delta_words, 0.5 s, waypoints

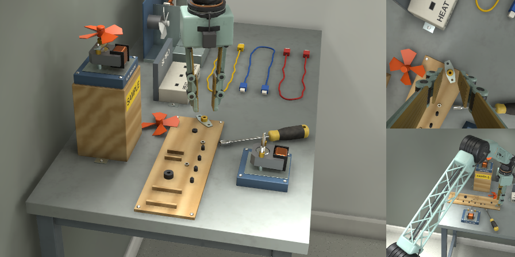R 48 771 1408, 2 100 -1, 99 -2 12, 37. Camera 841, 1 52 85, 100 -2 0

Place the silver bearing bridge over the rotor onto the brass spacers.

R left 1 down 9 near 1 tipaway 1 ccw 1 tipleft 1
